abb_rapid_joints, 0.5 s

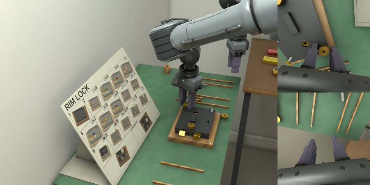R joints 75 76 -123 140 -58 -37 -58, 188 -306 132, 0 0 -100, 38 -93 0, 40. L joints 63 -6 -104 78 -74 -24 54, 330 -92 64, 0 0 -100, 87 -50 0, 32. Torso joints 594. Base. Camera 124 1078 826, 27 -81 -52, -95 -31 -2
T_ROB_R: MoveAbsJ [75.3,75.6,-123.3,140.0,-57.6,-37.1,-57.7], vmax, fine, tool0;
T_ROB_R: g_MoveTo 39.8;
T_ROB_L: MoveAbsJ [63.4,-5.7,-103.8,78.4,-73.6,-23.9,54.1], vmax, fine, tool0;
T_ROB_L: g_MoveTo 31.8;
Set_torso [593.5];
Set_base [0.0,0.0,0.0];

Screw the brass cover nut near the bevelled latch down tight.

T_ROB_R: MoveAbsJ [75.4,75.6,-123.3,140.1,-57.6,-37.1,-57.7], vmax, fine, tool0;
T_ROB_L: MoveAbsJ [64.0,-6.0,-104.6,78.5,-73.4,-23.3,114.9], vmax, fine, tool0;
Set_base [-0.1,0.1,0.0];
